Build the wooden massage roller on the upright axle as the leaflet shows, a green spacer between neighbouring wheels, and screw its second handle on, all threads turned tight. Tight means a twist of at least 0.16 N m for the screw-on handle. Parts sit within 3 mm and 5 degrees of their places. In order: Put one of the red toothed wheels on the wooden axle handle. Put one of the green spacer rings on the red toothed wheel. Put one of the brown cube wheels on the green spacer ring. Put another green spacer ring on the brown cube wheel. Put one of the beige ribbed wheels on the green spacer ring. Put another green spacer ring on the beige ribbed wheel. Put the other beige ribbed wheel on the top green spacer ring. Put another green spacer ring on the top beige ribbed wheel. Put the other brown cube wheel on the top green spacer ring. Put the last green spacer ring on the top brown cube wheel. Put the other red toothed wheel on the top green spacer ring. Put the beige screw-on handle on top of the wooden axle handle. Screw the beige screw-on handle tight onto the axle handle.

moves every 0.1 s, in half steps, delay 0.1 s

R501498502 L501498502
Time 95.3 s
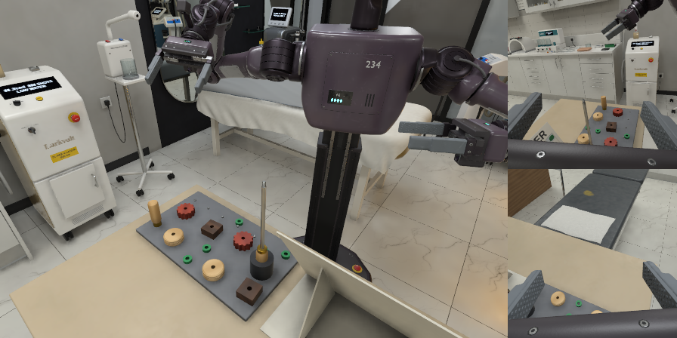C533 R450555421475550417403491523110e459572530 L562560371405507529530521593110e679578409

R501492502 L501494502
R501478502e499480498 L501480502e499482498
R501464502e502464501 L501464502e498462499
R503460503e503456503 L501458502e500454500
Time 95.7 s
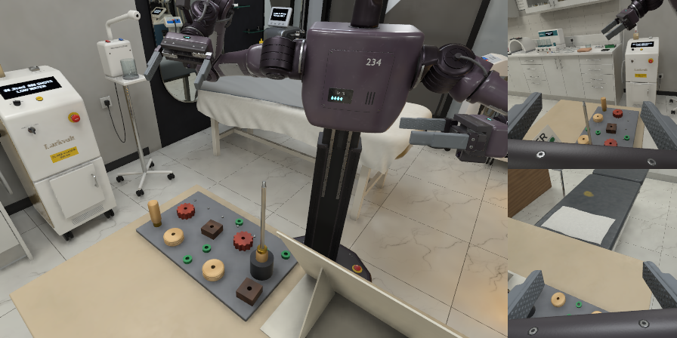C533 R450551421475550417403491523110e459570529 L562557371405507529530521593110e679576409

R503464503e501462502 L503464503e500462500
R501476502e498474499 L503476503e498478499
hold
hold
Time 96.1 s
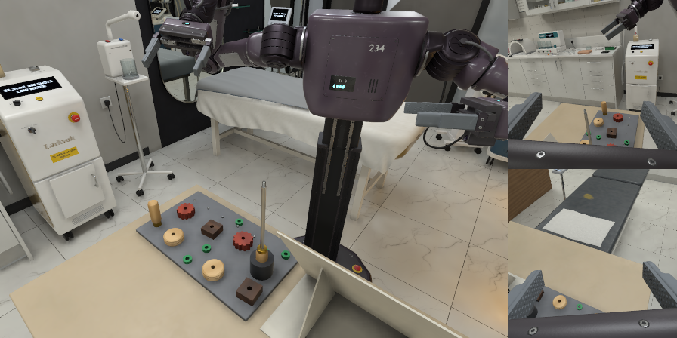C533 R450545421475550417403491523110e459562530 L562550372405507529530521593110e679568409

hold
B493495500
L501498502 B483486500
B474478500
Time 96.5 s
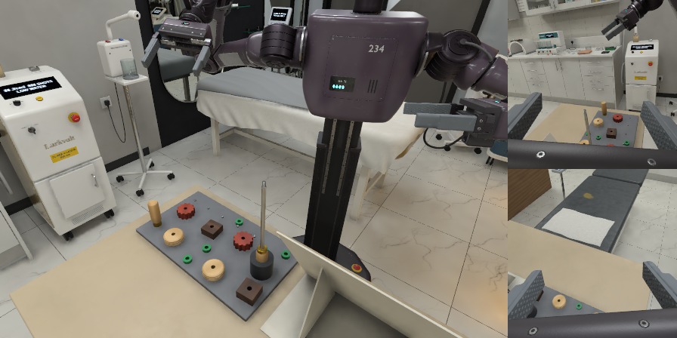C533 R450545421475550417403491523110e459562531 L562551372405507529530520593110e679568410

B473478500
B480484499
hold
hold
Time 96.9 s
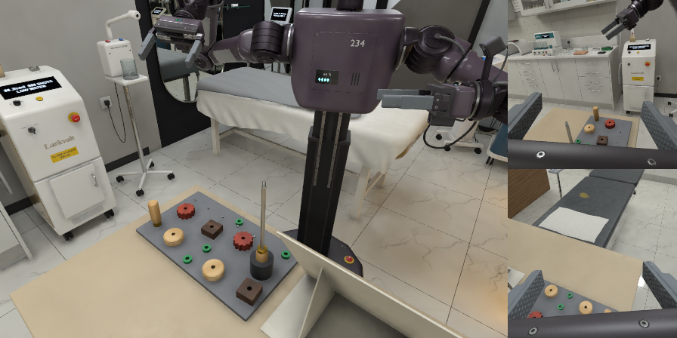C533 R442545438475549416403492524110e453562543 L554549389405508530531522593110e673568422

hold
hold
hold
hold
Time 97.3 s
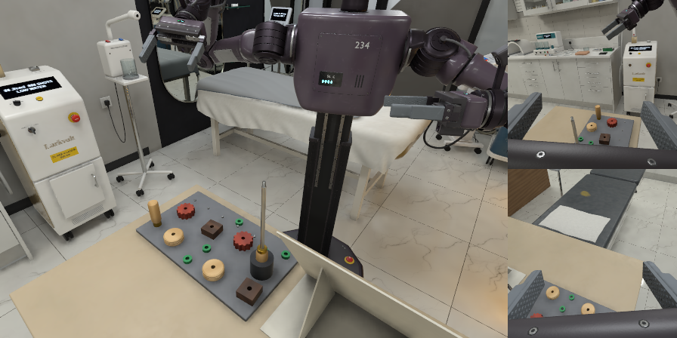C533 R445546432475550417403491523110e453562543 L557551383405507530530520593110e673568422

hold
hold
hold
hold
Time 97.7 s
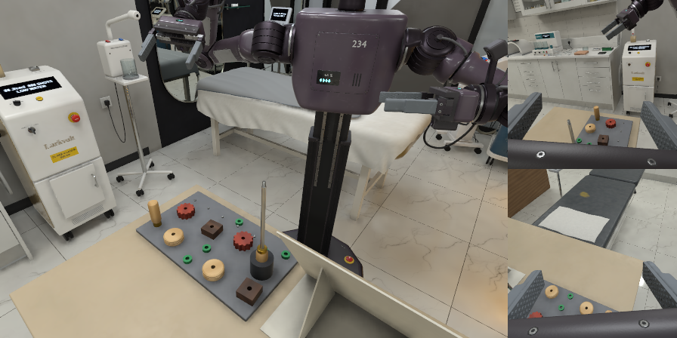C533 R444545435475550417403491524110e453562543 L556550385405507530530521593110e673568422

R483504495500500500460e507494512
R461514491500500500460e516482523
R454536481502498499460e519472528
R459560468502496499500e514474518
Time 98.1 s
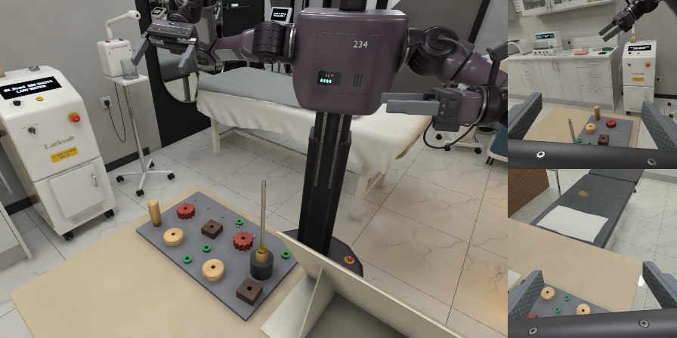C533 R439548432476551417403491523110e455560546 L556550385405507530530521593110e673568422

R484580462504496499466e506492510
R510590463507494498500
R532592468507494498500
R545590473507494498500
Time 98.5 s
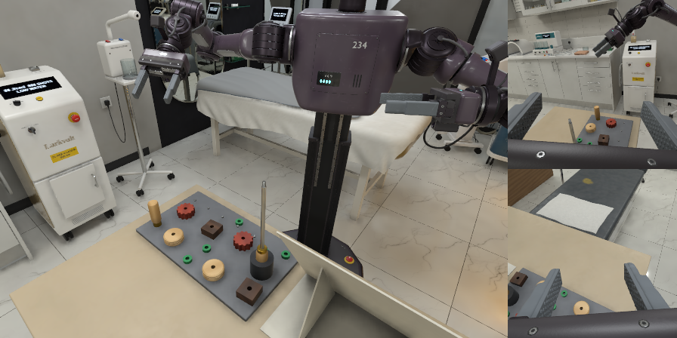C533 R436566423480555419402492519069e456557548 L556551385405507530530521593110e673569422

R553590475507494498500e490492491
R555588476507494498500e483494485
R558584477505494497500e481490478
R560586478507494496500e471486469
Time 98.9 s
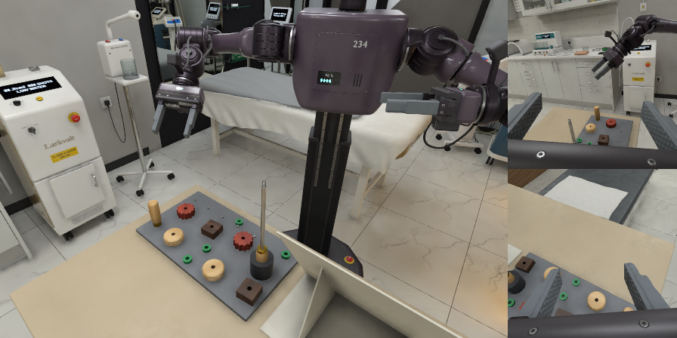C533 R447587417485560421401493514069e455554547 L556550385405507530530521593110e673568422

R562584480507494496500e467486464
R562582480507494498500e461482454
R562582480507492498500e458486442
R564582481507492498500
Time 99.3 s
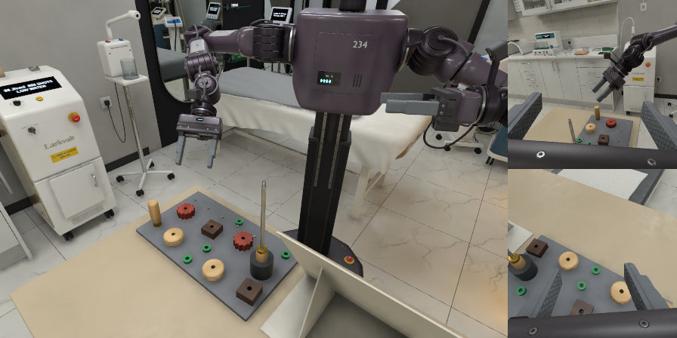C533 R461606412490564424401495509069e448551539 L556550385405507530530521593110e673568422

R563582483507494498500
R561582482507494496500
R560582480507494496500
R562582480507494498500
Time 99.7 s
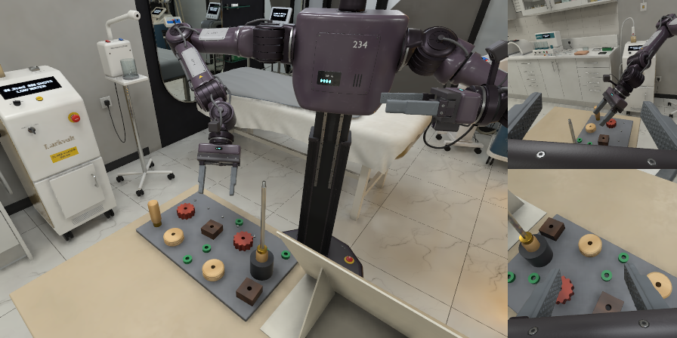C533 R474625407495569428400497504069e438548521 L556550385405507530530521593110e673568422

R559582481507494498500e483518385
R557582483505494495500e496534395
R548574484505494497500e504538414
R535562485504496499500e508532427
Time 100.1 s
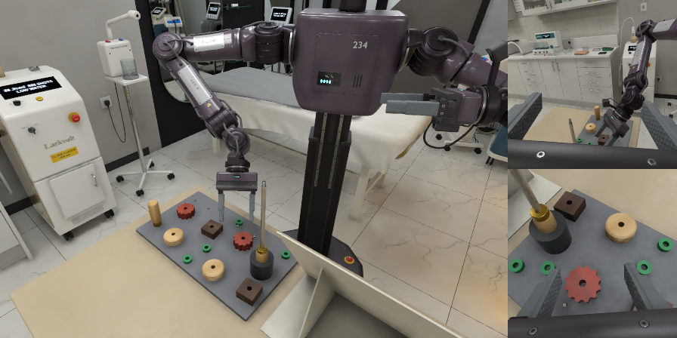C533 R487644402500573431400499500069e433552496 L556550385405507530530521593110e673568422

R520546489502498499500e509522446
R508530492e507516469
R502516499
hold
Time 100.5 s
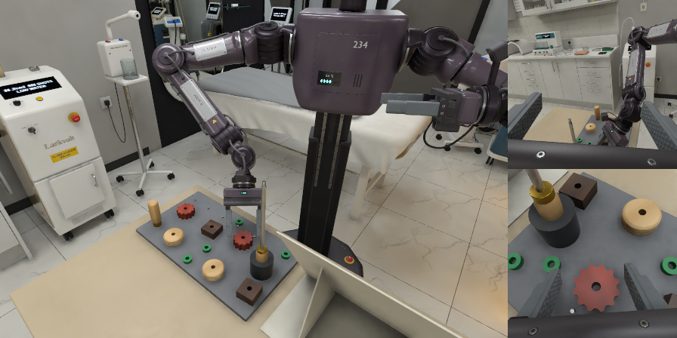C533 R491653400501574433400500498069e435557484 L556551385405507530530521593110e673568422

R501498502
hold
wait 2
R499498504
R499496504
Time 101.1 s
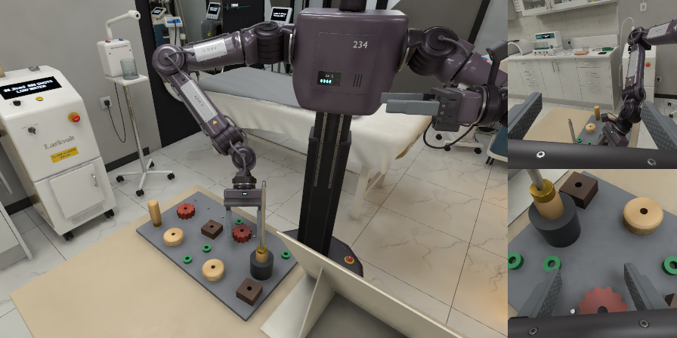C533 R491653400501574433400500498069e435558483 L556550385405507530530521593110e673568422

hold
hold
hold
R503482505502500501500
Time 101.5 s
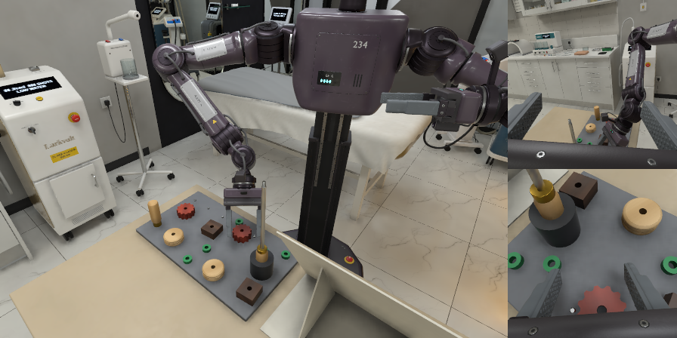C533 R491653400501574432400500498069e435557484 L556550385405507530530521593110e673568422

R506460510504502499500
R510444515506508500500
R517434521508510500500
R521426527511510499500
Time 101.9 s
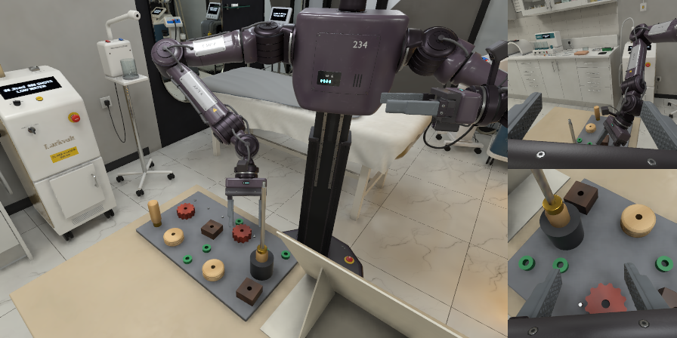C533 R492643402499576435400500502069e434555487 L556550385405507530530521593110e673568422

R523426529511512499500
R520434526510512501500
R515444521508508500500e505476452
R508458515506506502500e506480456
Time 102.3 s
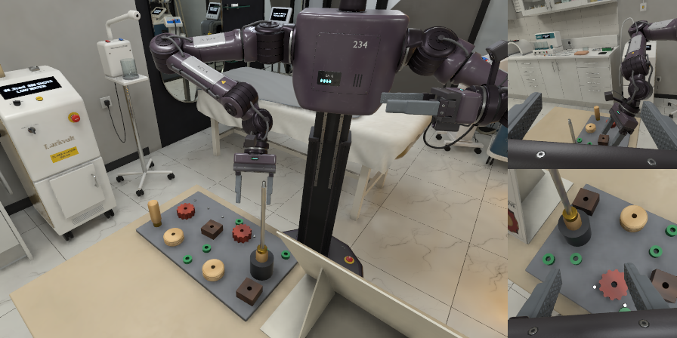C533 R497628408495581441400501509069e434550485 L556550385405507530530521593110e673568422

R505472512504504501500e505486468
R504486509e503492482
R501496504502502501500e504500487
Re503504490
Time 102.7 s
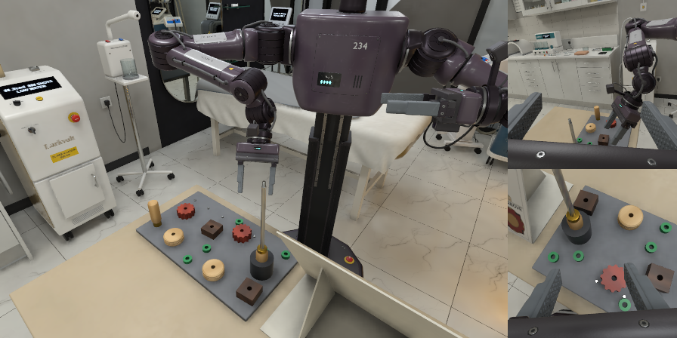C533 R498623410493582443401500512069e435547479 L556551385405507530530521593110e673569422

hold
hold
R483506510
R464516519498502499500
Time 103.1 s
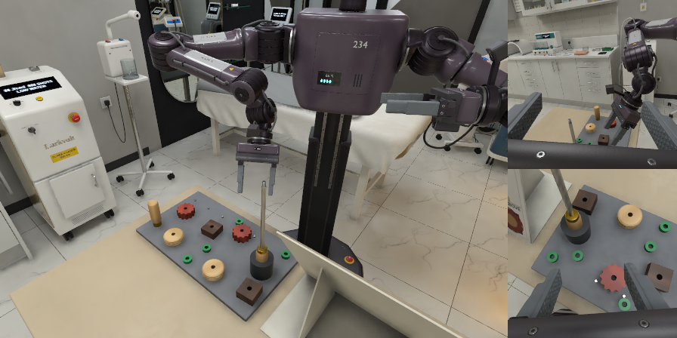C533 R498623409493582443401500512069e435547478 L556551385405507530530521593110e673568422

R444522528496506501500
R430524534496508501500
R423528538496510501500
R420528540494510500500
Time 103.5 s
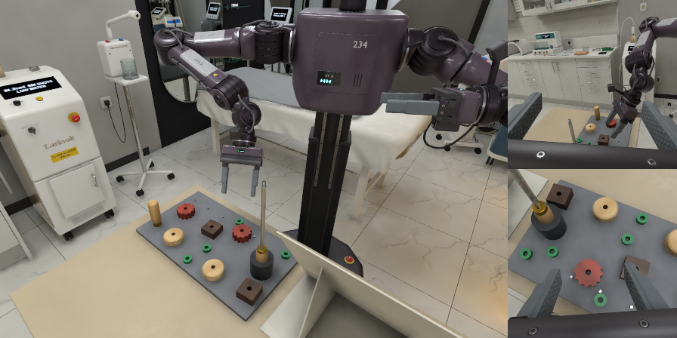C533 R484629416490581442401500517069e433548500 L556550385405507530530521593110e673568422

R418528539493510502500
R416528539493512502500
R417530537493512502500e524484563
R419534535493512502500e518490547
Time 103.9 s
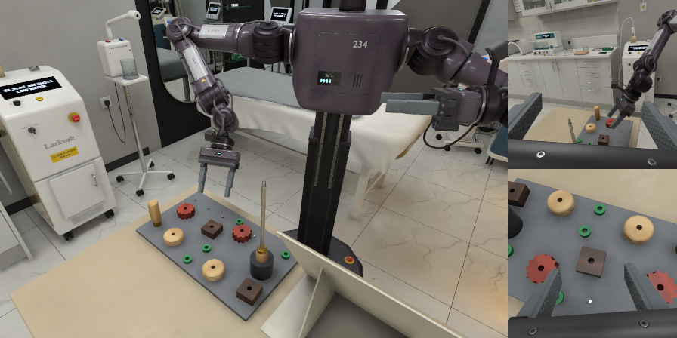C533 R466636424483578440403499526069e438544523 L556550385405507530530521593110e673568422

R420540532491512502500e510494524
R425544531493512502500
R440548522496510501500
R457546511496508501500
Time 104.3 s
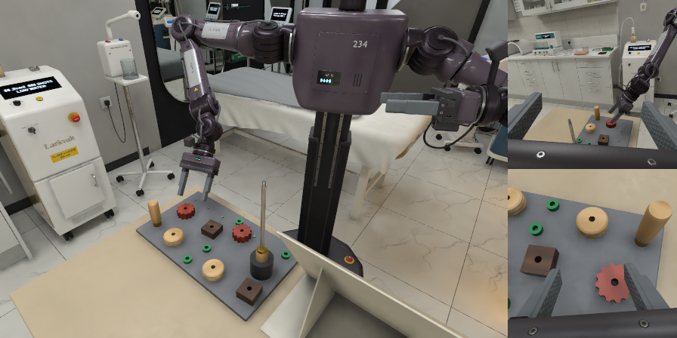C533 R448645431477575438406500535069e441542529 L556550385405507530530521593110e673568422

R477538502
R490526499e487506465
R498514499
hold
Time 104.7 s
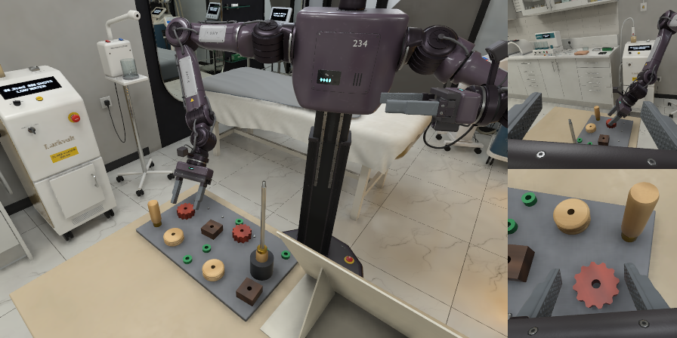C533 R443653431475574437407500537069e438544522 L556550385405507530530521593110e673568422

R501498502
hold
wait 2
R502498501
hold
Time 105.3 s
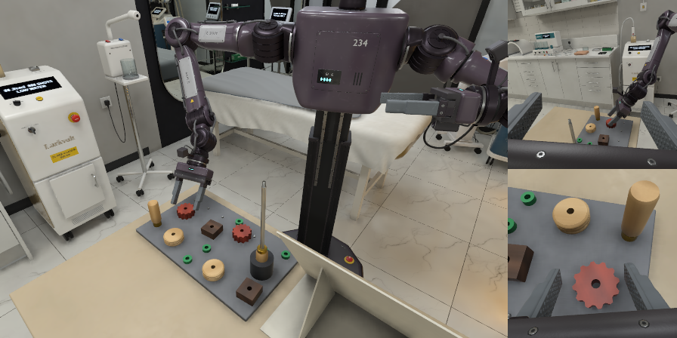C533 R443653431475574437407500537069e438544521 L556550385405507530530521593110e673567422

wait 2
R501500504500502500500
R498504508
R498512506
R501520504
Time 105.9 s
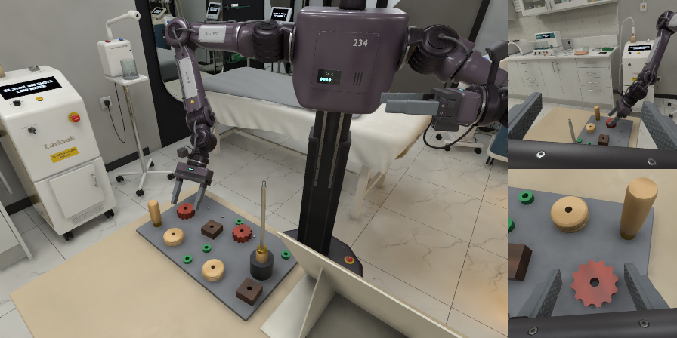C533 R443654432474574438407500538069e438544521 L556550385405507530530521593110e673567422

R503522503
R501520502498500501460
R502514501498500501460
R501508502500500500460
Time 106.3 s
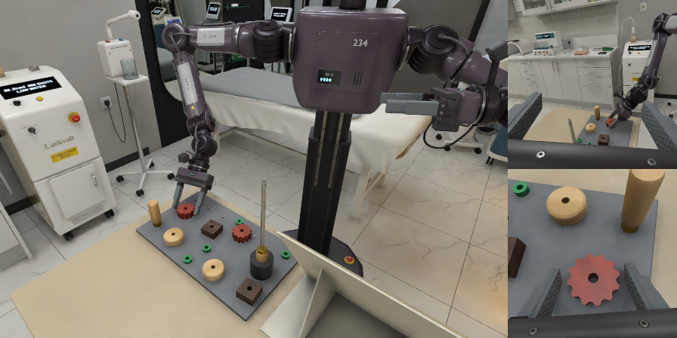C533 R443659432474573437407500538069e436546517 L556550385405507530530521593110e673567422

hold
R501498502500500500460
R501498502500500500490
R502498501500500500490
R500498500500500500490
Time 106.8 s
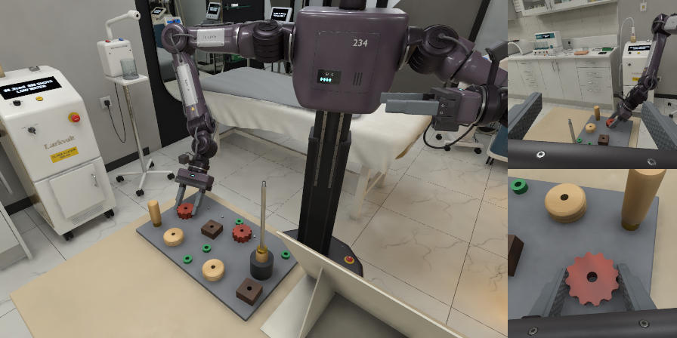C533 R443659432475574437407500538054e436547515 L556550385405507530530521593110e673567422

hold
hold
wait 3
R509478496
R519458491
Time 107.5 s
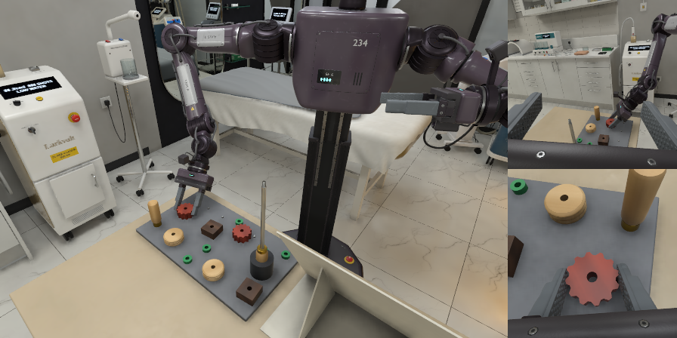C533 R443659432475574437407500538054e436547515 L556550385405507530530521593110e673567422

R533444478500498500500
R549438468500494500500
R557434462500492500500
R561434461500490500500
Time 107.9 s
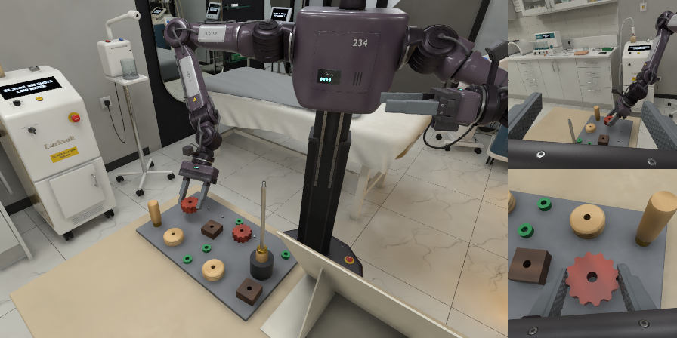C533 R450648427476574437407500536054e438544521 L556550385405507530530521593110e673567422

R563432460500490500500
R563432460500490500500
R563432460500490500500
R565432462500490500500
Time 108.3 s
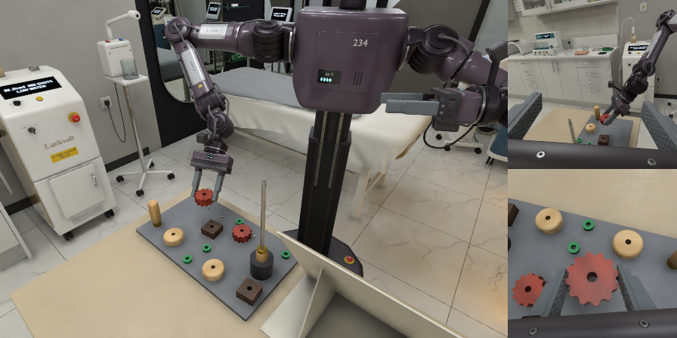C533 R463633418480574435404500529054e438544521 L556550385405507530530521593110e673567422

R563430462500490500500
R562428464500490500500
R560428465500490500500
R557430466500490500500
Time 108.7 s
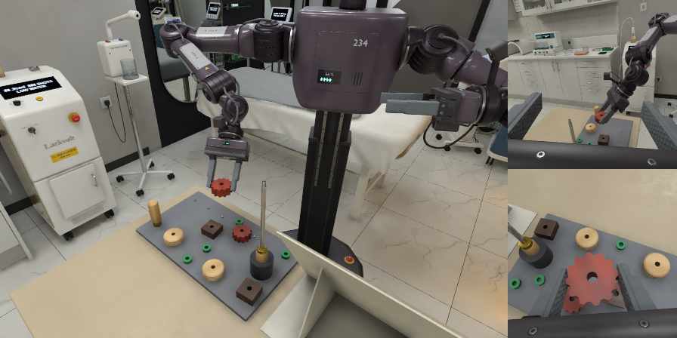C533 R477618409486573434402500521054e435545510 L556550385405507530530521593110e673567422

R557428466502490501500
R557426466502490501500
R557426466502492501500e514458392
R557428466500492500500e521450402 Le499498498
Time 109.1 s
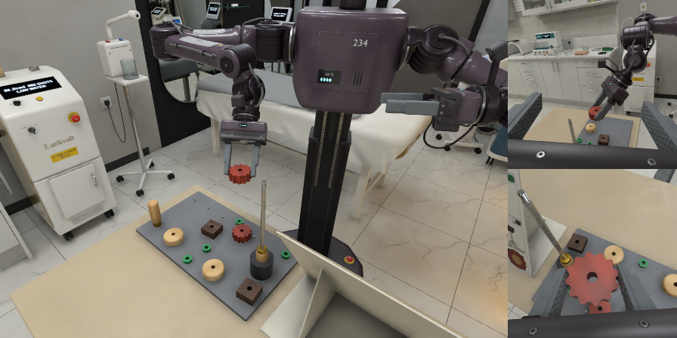C533 R490601401491573433401500513054e434543488 L556550385405507530530521593110e673567422

R552438469500492500500
R543454473500492500500e525464441
R532472474e523460457
R520488481e516470471
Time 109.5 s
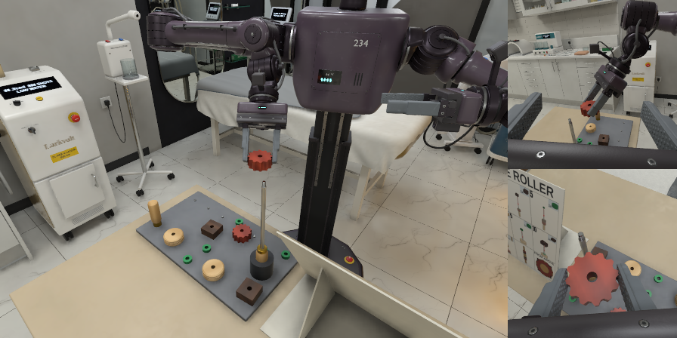C533 R501588393495574433400500507054e438533471 L556550385405507530530521593110e673567423

R509496490e511486484
hold
hold
hold
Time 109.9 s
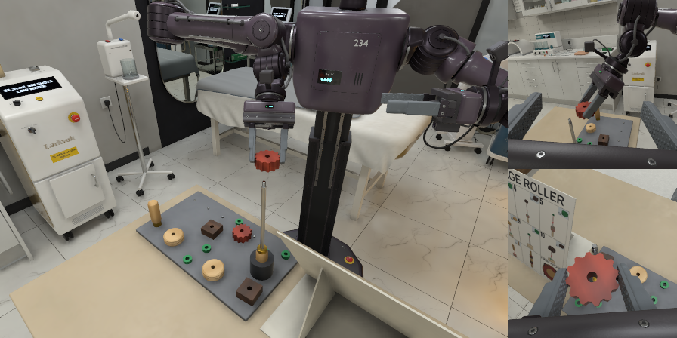C533 R504587390495574432400500507054e441528467 L556551385405507530530521593110e673567423

hold
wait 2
R499498504
hold
hold
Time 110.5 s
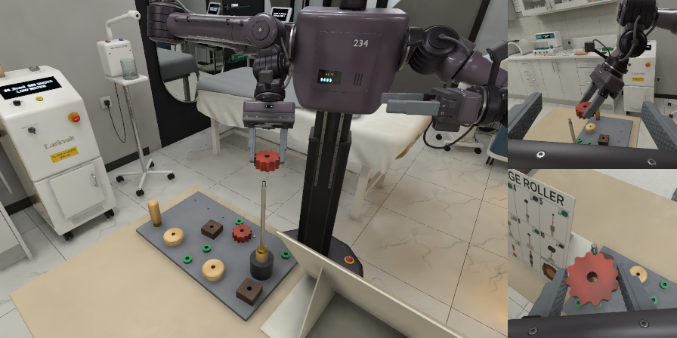C533 R504587390496574432400500507054e440528467 L556550385405507530530521593110e673567423

hold
R499500483
R496502463
R494502457
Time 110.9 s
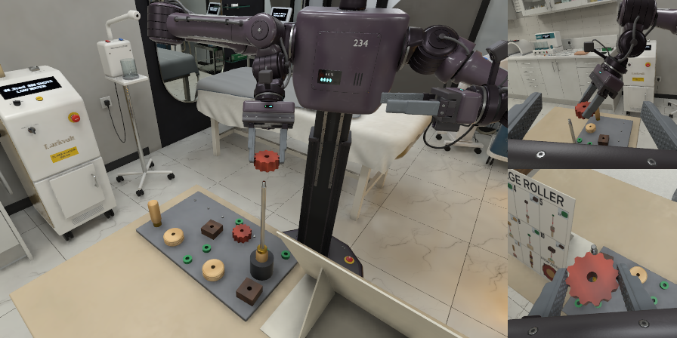C533 R504587389496573432400500507054e441529466 L556550385405507530530521593110e673567423

R495500459
R497498468
R498498479
R498502491
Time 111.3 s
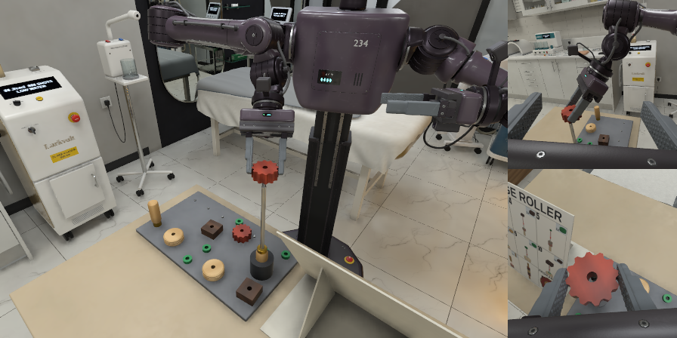C533 R502587379496574433400500507054e442530463 L556551385405507530530521593110e673567423

R500506500
R499514504
R499522504
R499528502
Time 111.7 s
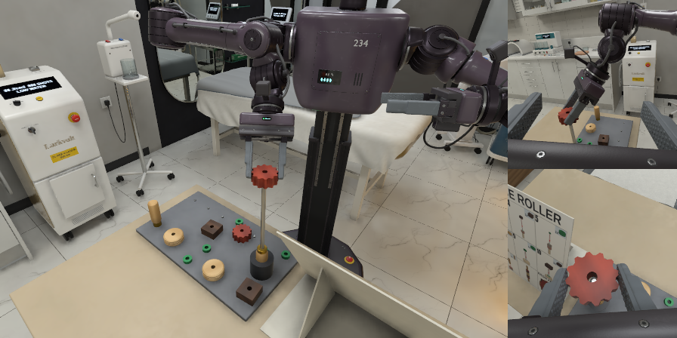C533 R502589378496574432400500506054e442531462 L556550385405507530530521593110e673567423

R499534502
R501548504e499518496
R501560504e500520494
R499570502
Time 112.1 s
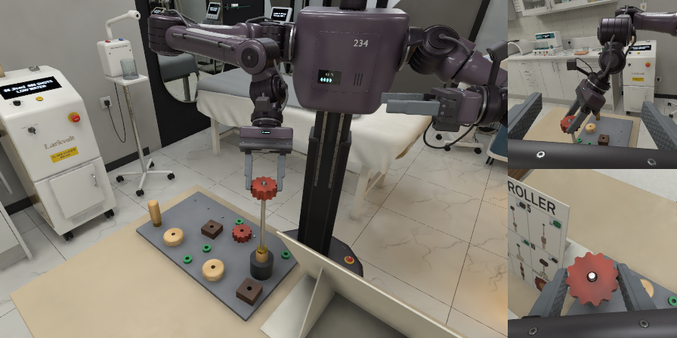C533 R502598378496574433400500507054e442534462 L556550385405507530530521593110e673567423

R499578502
R499580504
R501580504
R499580502
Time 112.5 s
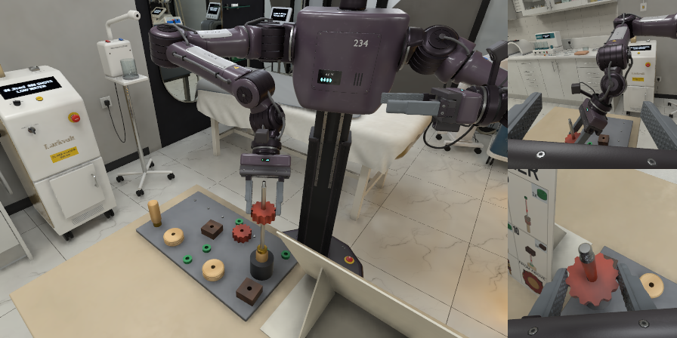C533 R502615378495574433400500507054e441542461 L556550385405507530530521593110e673567423

R501576502e505528491
R501566504
R499550502
R499534502
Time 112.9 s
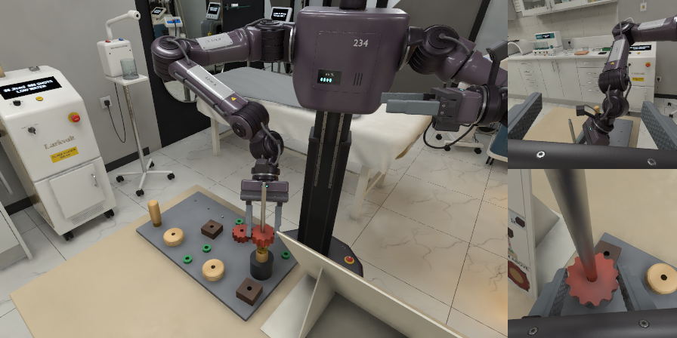C533 R502632378495574433400500507054e442549460 L556550385405507530530521593110e673567423

R499522502500500500512
R501512504
hold
R499500502
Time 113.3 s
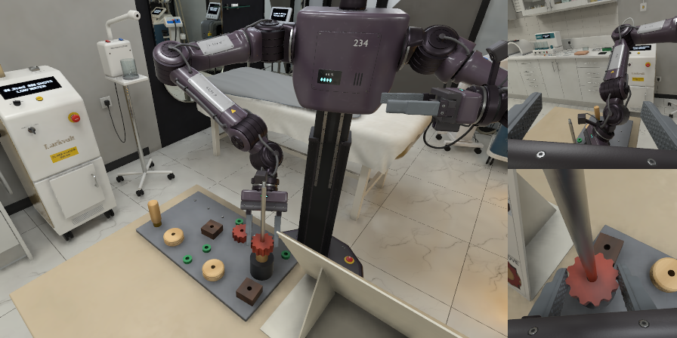C533 R502638378495574433400500507054e443551459 L556550385405507530530521593110e673567423

hold
hold
hold
hold
R501496525
